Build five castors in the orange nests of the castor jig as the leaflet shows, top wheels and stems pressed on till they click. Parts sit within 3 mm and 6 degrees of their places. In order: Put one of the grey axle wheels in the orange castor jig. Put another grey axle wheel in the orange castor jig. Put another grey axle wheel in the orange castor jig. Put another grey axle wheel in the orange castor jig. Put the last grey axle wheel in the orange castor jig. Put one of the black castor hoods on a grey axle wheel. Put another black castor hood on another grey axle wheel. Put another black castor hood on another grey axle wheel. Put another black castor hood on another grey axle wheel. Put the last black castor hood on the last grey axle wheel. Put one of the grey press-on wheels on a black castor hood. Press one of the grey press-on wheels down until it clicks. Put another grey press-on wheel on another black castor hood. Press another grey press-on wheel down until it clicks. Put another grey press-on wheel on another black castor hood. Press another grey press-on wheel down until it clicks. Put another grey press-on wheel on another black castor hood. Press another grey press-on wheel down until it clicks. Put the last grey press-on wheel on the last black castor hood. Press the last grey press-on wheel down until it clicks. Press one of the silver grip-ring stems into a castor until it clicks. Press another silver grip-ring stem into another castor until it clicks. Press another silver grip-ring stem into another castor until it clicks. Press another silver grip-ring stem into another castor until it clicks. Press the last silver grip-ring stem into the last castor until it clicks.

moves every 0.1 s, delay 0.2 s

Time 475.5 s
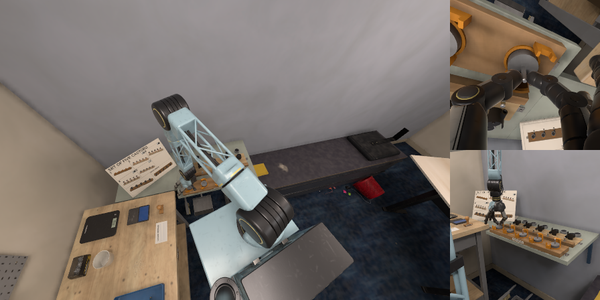C553 R425781374481598511418491443005t500483676i530596676m500512678r470595676e446599367

Rt500494500i500509495m500507500r500510495
Rt500493500i500517490r500519489
Rt500493500i500517490r500520488
R501490501t500493501i500516489r500518488
R501477501i500512490r500511492
R499467507499500500500i500509492r500508494
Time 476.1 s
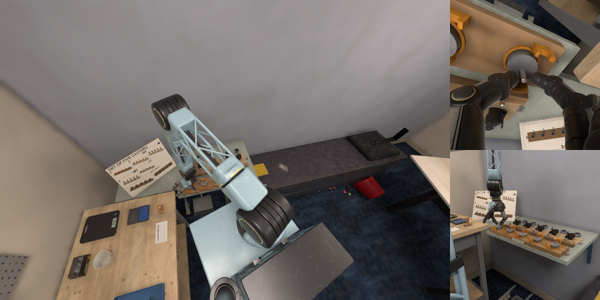C553 R425781374481597511418491443017t500478675i530611668m500519678r470611667e446598368

R497467514t500499500i500506495m500503500
R493477530497502500500t500497500m500507500r500503498
R490491542496503500500t500494500m500509500
R489502550495503500500t500491500m500511500
R489505551495503500500t500489500m500511500r500501499
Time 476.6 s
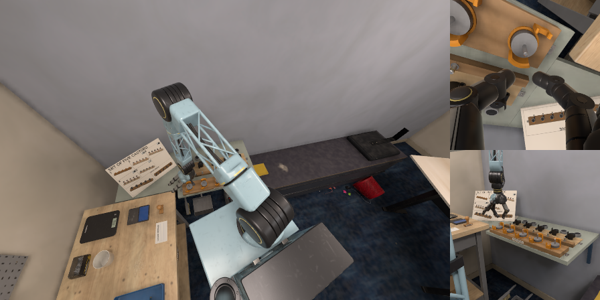C553 R424768380481598510418490444025t500473676i530625657m500522678r470625657e452586368

R489506551495504500500t500488500m500512500r500502498
R488505551496504500500t500489500m500511500
R488506550496503501500t500493500m500507500e520524521
R489506550496503501500r500503497
R491505542496503501500
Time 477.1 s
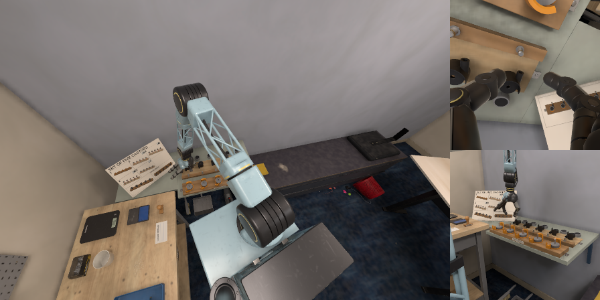C553 R418770405482598503415486450057t500459676i530625657m500539678r470623659e465594381

R493504534
R496502520499501500500
hold
hold
hold
